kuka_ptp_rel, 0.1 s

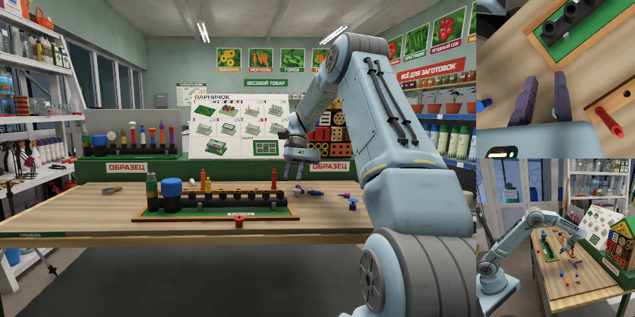R joints 54 40 12 82 -25 113 -10, 432 -308 103, -16 61 -78, 95 30 4, 25. Torso joints 449. Base. Camera 42 324 288, 67 -72 -18, -73 -69 0

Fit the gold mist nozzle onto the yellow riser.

PTP_REL {A1 1.35, A2 -1.32, A3 -1.23, A4 1.42, A5 0.30, A6 -4.70, A7 -0.27}
